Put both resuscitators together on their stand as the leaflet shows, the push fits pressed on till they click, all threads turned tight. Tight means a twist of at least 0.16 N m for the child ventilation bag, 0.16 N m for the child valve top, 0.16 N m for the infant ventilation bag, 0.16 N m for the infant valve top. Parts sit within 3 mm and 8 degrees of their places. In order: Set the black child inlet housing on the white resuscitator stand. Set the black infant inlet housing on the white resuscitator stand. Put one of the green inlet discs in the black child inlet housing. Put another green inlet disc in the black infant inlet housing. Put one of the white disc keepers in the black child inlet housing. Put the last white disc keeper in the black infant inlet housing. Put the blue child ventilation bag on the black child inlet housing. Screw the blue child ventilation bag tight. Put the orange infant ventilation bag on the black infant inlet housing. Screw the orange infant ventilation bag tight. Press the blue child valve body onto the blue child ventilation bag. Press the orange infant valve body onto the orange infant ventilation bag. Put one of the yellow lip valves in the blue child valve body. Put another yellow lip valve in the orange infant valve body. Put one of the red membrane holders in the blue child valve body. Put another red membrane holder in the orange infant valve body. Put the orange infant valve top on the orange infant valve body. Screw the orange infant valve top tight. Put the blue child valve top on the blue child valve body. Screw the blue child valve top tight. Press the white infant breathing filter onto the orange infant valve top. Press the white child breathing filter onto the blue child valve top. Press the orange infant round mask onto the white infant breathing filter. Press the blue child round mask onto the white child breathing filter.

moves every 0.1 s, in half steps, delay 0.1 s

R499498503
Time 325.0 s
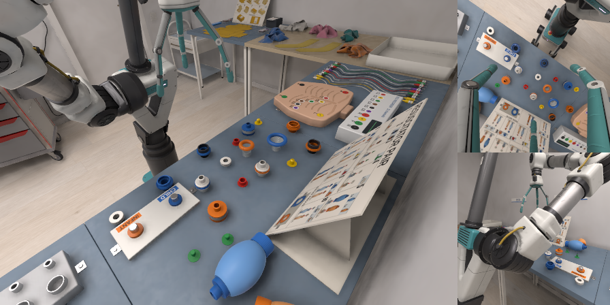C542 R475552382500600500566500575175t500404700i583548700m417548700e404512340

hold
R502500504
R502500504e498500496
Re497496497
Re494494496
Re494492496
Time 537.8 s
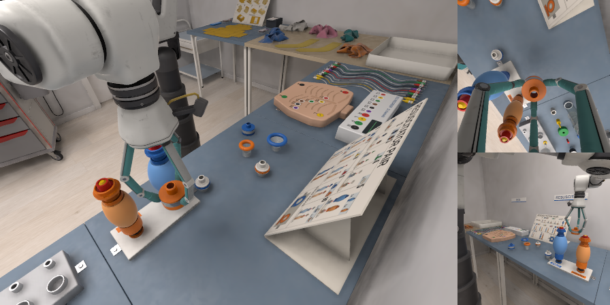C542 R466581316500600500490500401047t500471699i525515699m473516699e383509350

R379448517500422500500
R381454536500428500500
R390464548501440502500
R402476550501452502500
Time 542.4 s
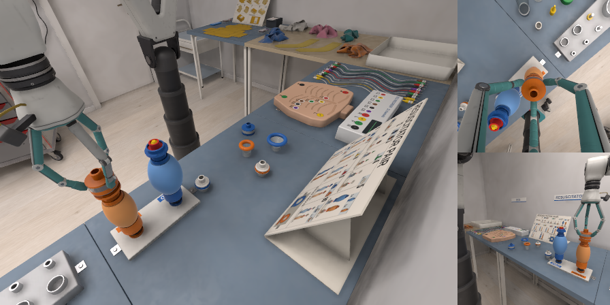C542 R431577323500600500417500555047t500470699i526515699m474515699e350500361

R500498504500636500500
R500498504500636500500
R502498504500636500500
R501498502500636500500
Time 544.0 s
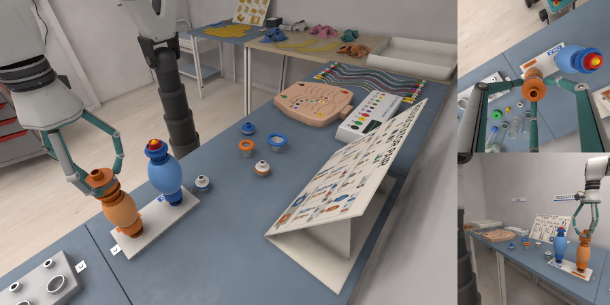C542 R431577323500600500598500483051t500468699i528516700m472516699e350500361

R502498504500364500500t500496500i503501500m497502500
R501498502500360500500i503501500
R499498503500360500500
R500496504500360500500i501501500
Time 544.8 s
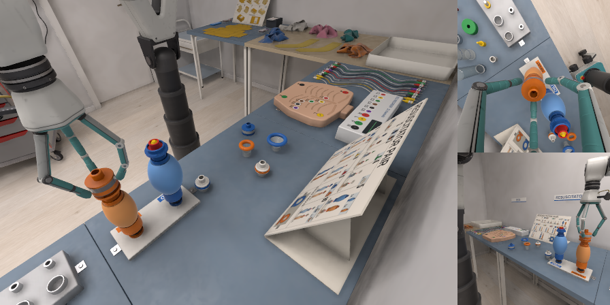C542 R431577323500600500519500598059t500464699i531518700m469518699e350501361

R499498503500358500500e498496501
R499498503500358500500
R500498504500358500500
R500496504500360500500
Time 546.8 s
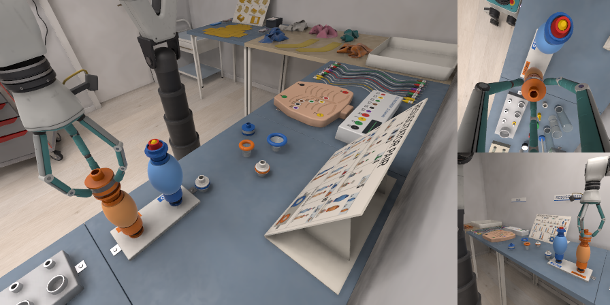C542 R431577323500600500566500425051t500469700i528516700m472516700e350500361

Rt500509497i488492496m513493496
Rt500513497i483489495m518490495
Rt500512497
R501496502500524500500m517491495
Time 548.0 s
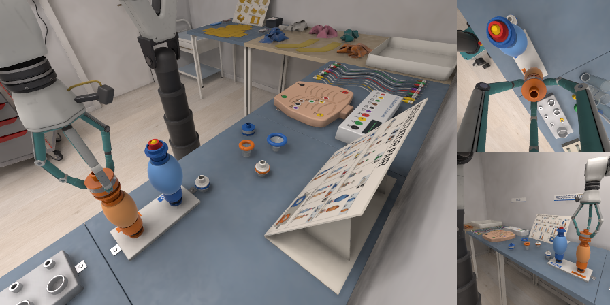C542 R431578323500600500468500405048t500470699i527515699m474516699e350500361

R502496504500642500500
R500496504500642500500e498496501
R500496504498642501500
R499496503498640501500
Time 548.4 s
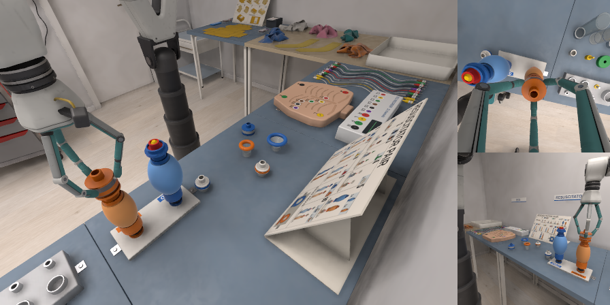C542 R431578323500600500409500459048t500470699i527515699m474515699e350500361

R499496503500640500500
R499496503500640500500
R499496503500642500500
R500496504500642500500
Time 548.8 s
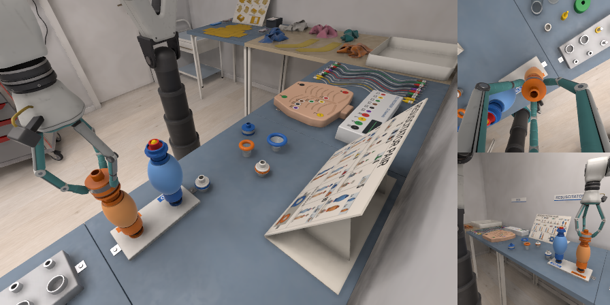C542 R431578323500600500408500538048t500470699i527515699m474515699e350500361

R500496504500640500500
R500496504500640500500
R500496504500640500500
R500496504500642500500e500496500
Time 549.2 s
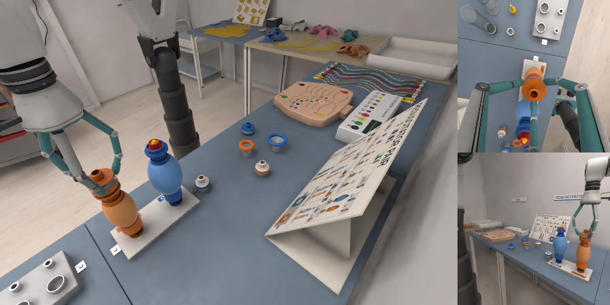C542 R431578323500600500465500594048t500470699i527515699m474515699e350501361

R500496504500642500500
R500496504500640500500
R500496504500640500500
R502496504500640500500
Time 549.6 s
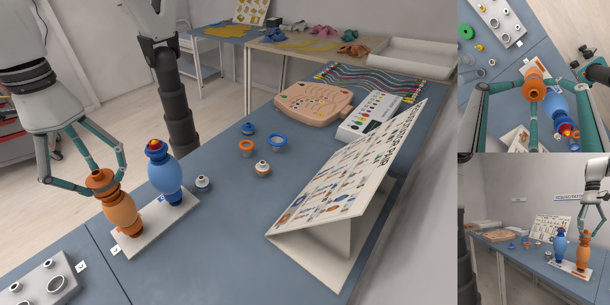C542 R431578323500600500545500589048t500470699i527515699m474515699e350500361

R502496504500642500500
R502496504500642500500
R500496504500640500500
R500496504500616500500t500506499i491496498m508495498
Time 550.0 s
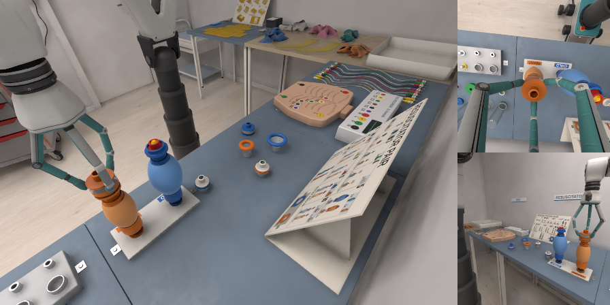C542 R431578323500600500596500528048t500470699i527515699m474515699e350501361

R499496503500574500500t500499500i500500501m500500501
R501496502500510500500i501500500m499500500
R501496502500442500500t500499500i501501500m499501500
R502498504500394500500t500498500i501501499m498501499e499492498
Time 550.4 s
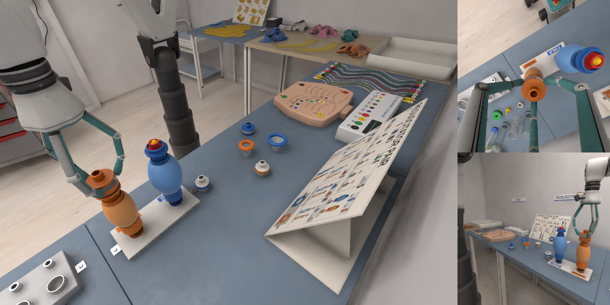C542 R431578323500600500598500479051t500468699i528516700m473516700e350501361

R500498504500370500500t500498500i502501500m498502500
R500496504498362501500t500497500i503501500m497502500
R499496503498360501500
R499498503498360501500t500498500
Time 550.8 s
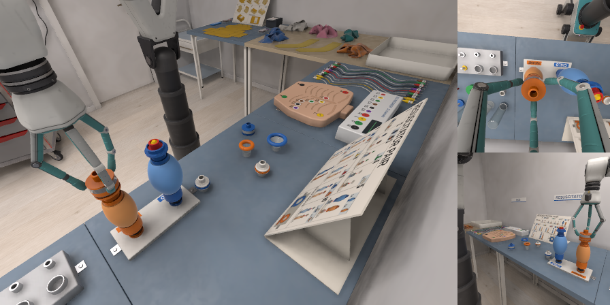C542 R431578323500600500590500545056t500466699i530517700m470518700e350500361

R499498503500360500500
R500498504500360500500
R500498504500358500500
R500496504500358500500
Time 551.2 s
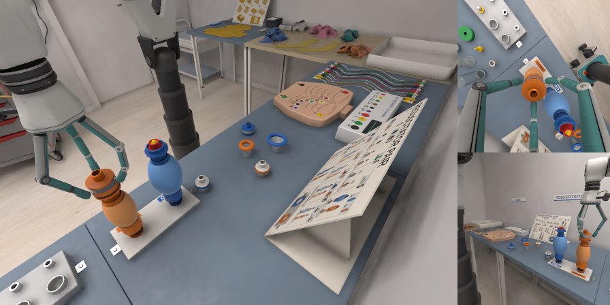C542 R431578323500600500528500596059t500464699i531518700m469518700e350500361

R501496502500360500500
R501496502500360500500
R501498502500360500500
R500498504500358500500
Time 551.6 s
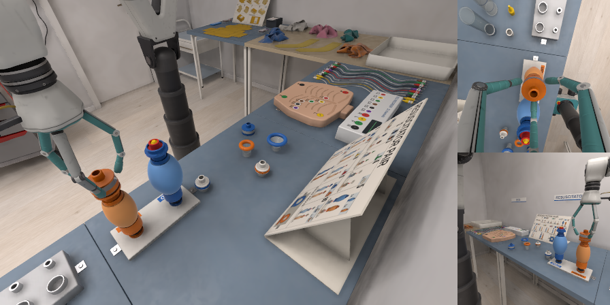C542 R431578323500600500449500586059t500464699i531518700m469518700e350500361

R500498504500358500500
R500496504500360500500
R500496504499360498500
R499496503499360498500
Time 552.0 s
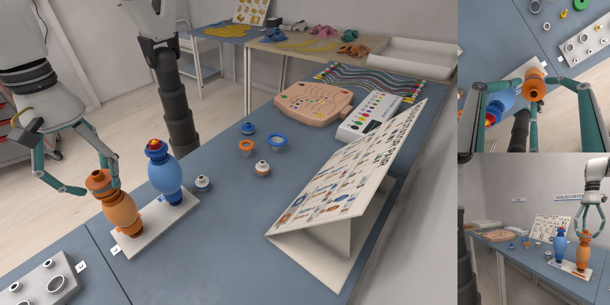C542 R431578323500600500402500521059t500464699i531518700m469518700e350501361

R499498503500360500500e496490500
R499498503500360500500
R501496502500360500500
R502496504500358500500
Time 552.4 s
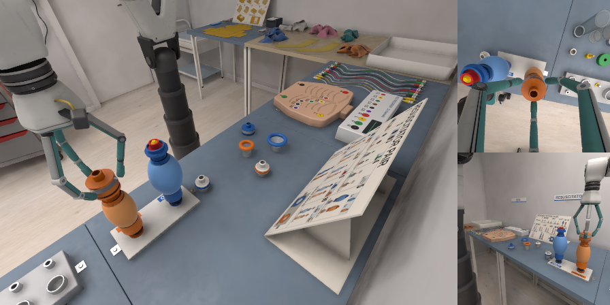C542 R431578323500600500418500443059t500464699i531518700m469518700e350500361

R500498504500358500500
R500498504500358500500
R499498503500360500500
R501496502500360500500t500504500i495498500m505497500
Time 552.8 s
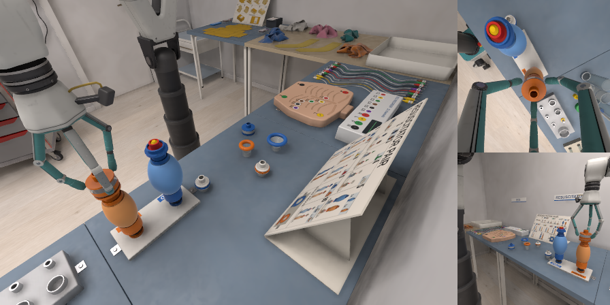C542 R431578323500600500487500401059t500464699i531518700m469518700e350500361

R499496503500360500500
R500496504500384500500t500504500i495498500
R500498504500428500500t500499500i500499500m505497500
Rt500504499i495496498m506497498
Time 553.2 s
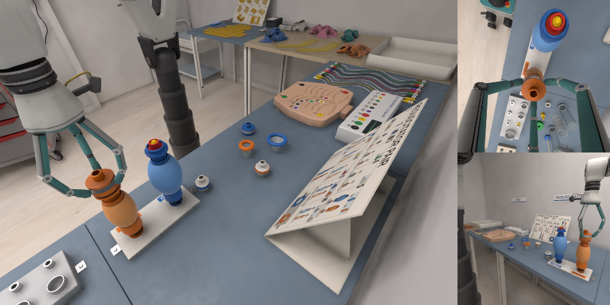C542 R431578323500600500561500421052t500467699i528517700m472516700e350500361

R499498503500490500500t500508498i489493497m512494497
Rt500513497i483490495m516491495
Rt500511498
R500496504500508500500
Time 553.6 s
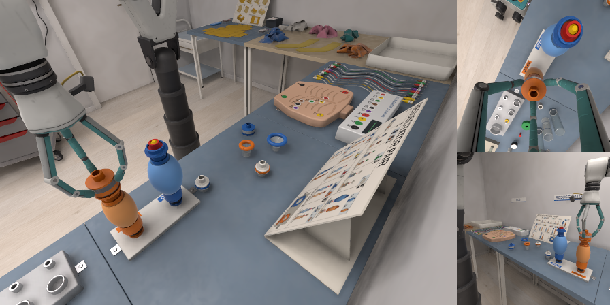C542 R431578323500600500572500430048t500470698i526516699m474514699e350500361

R502496504500546500500m516492496
R502496504500588500500
R502496504500622500500
R500496504498634501500
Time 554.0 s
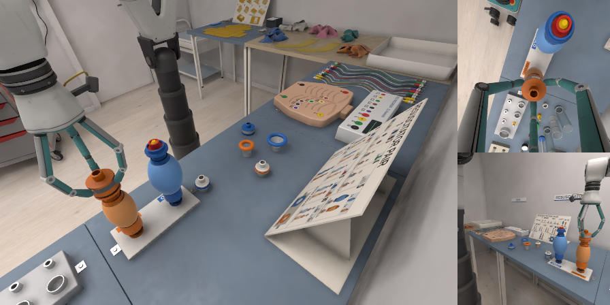C542 R431578323500600500555500416047t500470699i526516699m474514699e350500361

R500496504498640501500
R500498504500640500500
R502498504499640498500
R501496502499640498500
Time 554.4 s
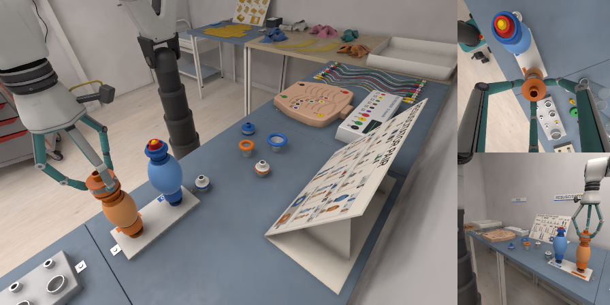C542 R431578323500600500478500402047t500470699i526515699m475514699e350500361

R502496504500642500500e498496501
R501496502500642500500
R501498502500642500500
R501498502498640501500
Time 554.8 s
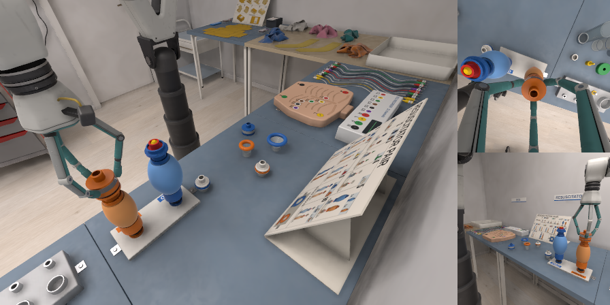C542 R431578323500600500414500449047t500470699i526515699m475514699e350500361

R499496503498640501500
R502496504500640500500i484492496
R499498503500642500500
R499498503500642500500
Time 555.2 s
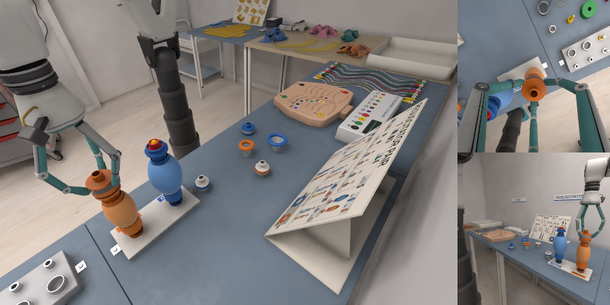C542 R431578323500600500404500528047t500470699i526516699m474514699e350500361

R499498503500642500500
R499498503500640500500
R499496503500640500500e500496500
R499496503500640500500
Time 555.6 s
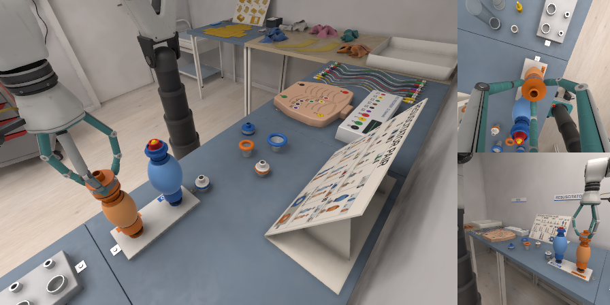C542 R431579323500600500456500590047t500470699i526516699m474514699e350501361

R500498504500642500500
R500498504500642500500
R500498504500640500500
R499498503500640500500
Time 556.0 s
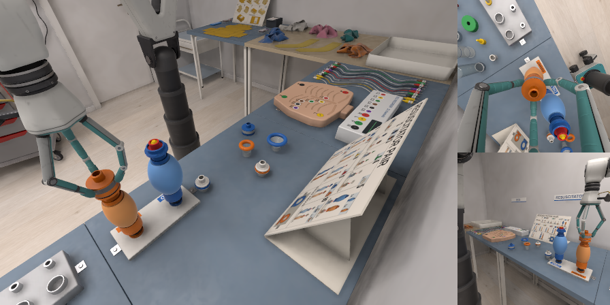C542 R431579323500600500536500593047t500470699i526516699m474514699e350500361

R500496504500640500500
R500496504500642500500
R500498504500642500500
R500498504500634500500t500507499i487494497m512494497
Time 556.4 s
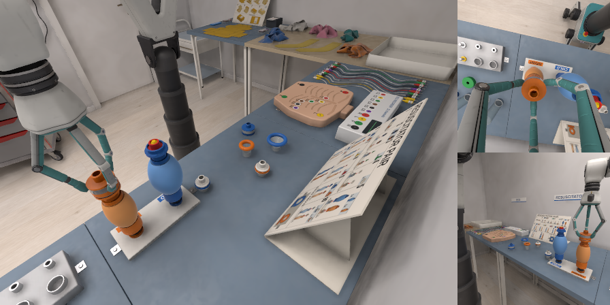C542 R431579323500600499593500538047t500470699i526516699m474514699e350501361

R500496504500596500500t500502499i496498499m504498499
R500496504500544500500t500499500i501500500m499500500
R501496502500474500500t500499500i501501500m499501500e499492498
R502496504500418500500t500498500i501501500m499501500
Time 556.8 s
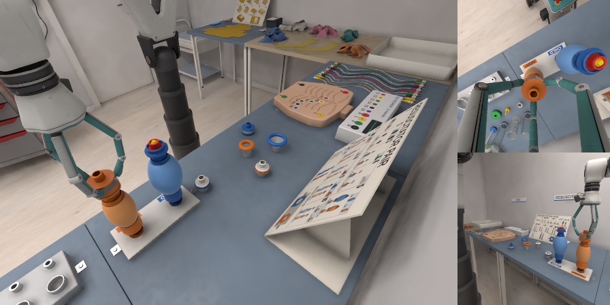C542 R431579323500600499598500479049t500469699i527516699m473515700e350501361

R501496502500382500500t500498500i502501500m499501500
R499498503500368500500t500497500i503501500m498502500
R499498503500364500500
R500498504500364500500m497502500
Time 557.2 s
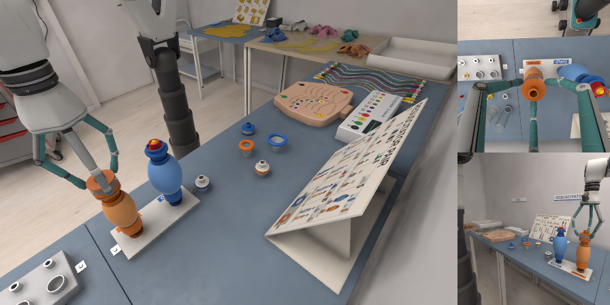C542 R431579323500600500594500534054t500466699i529518699m471516700e350500361

R500498504500364500500t500499501i501500500
R500498504500364500500i501500500
R501496502500362500500
R501496502498362501500t500499500
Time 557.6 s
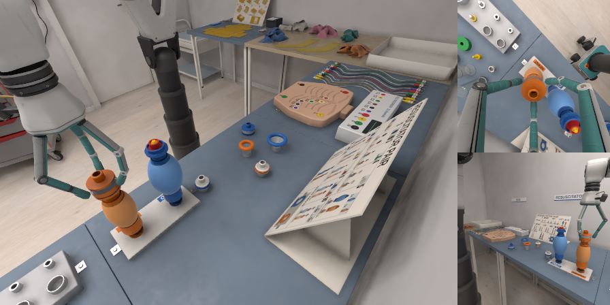C542 R431579323500600500541500591059t500464699i531518699m469518700e350500361

R501496502498362501500
R500498504500362500500t500503500i498499500m503499500
R500498504500362500500t500505500i496497500m504498500
R500498504500370500500t500505500m504498500
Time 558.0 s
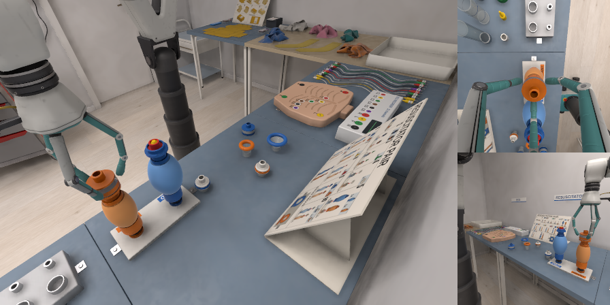C542 R431579323500600500463500593059t500464700i531518699m469518700e350501361

R500496504500408500500t500505500i496497500m504497500
R500496504500450500500t500505500i496498500m504497500
Rt500501500i499499500m502499500
Rt500506498i493495498m508497498
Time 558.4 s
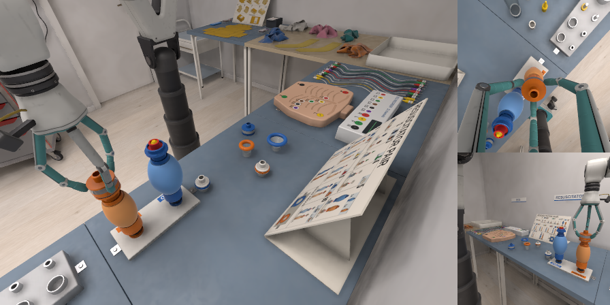C542 R431579323500600500417500556050t500469700i527516699m472515700e350501361

Rt500511497i487492496m514493496
Rt500513496i484490495m517491495
R499496503500524500500
R499496503500564500500t500512497
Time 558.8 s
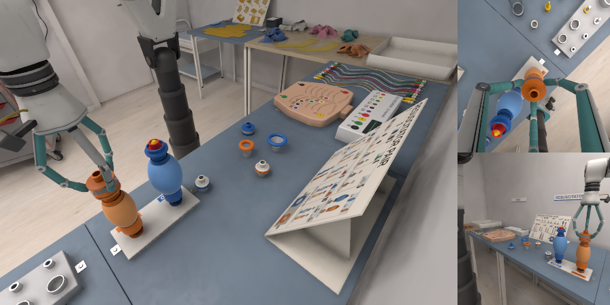C542 R431579323500600500416500555047t500470699i526515699m474515699e350501361

R499496503500600500500e498494501
R500496504500622500500i484492496
R500496504498628501500
R500496504498630501500
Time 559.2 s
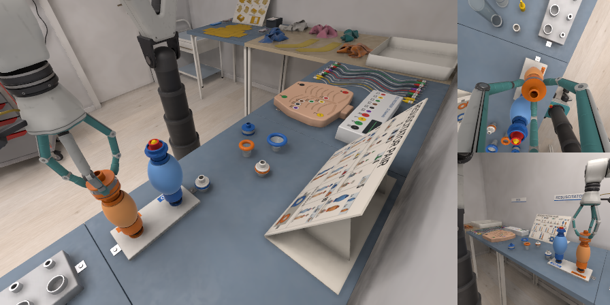C542 R431579323500600500450500587047t500470699i526515699m474515699e350500361

R500496504498630501500
R500496504499632498500
R500496504499612498500
R499496503500580500500
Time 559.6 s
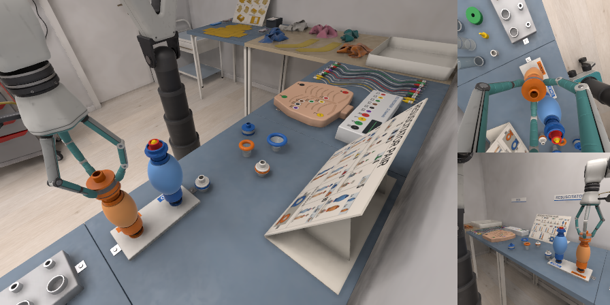C542 R431579323500600500524500597047t500471699i526515699m474515699e350500361

R501496502500548500500
R502496504500532500500
R500496504500526500500
R500496504500524500500
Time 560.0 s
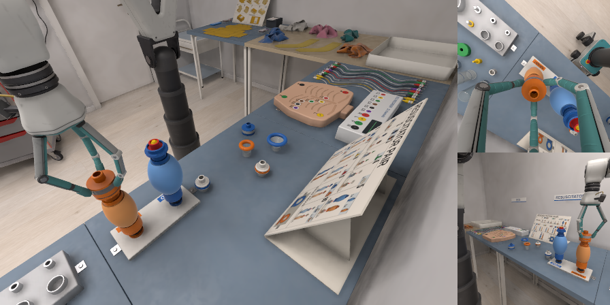C542 R431579323500600500558500581047t500471699i526515699m474516699e350501361

R500496504500524500500
R502496504500524500500
R502496504498524501500
R500496504498524501500
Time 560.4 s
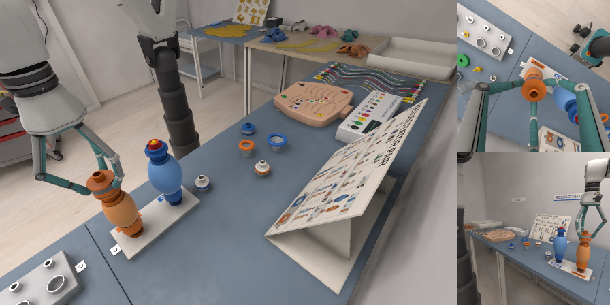C542 R431579323500600500570500572047t500471699i526515699m474515699e350501361

R500496504500522500500
R499496503500522500500
R499496503500524500500
R500496504500524500500
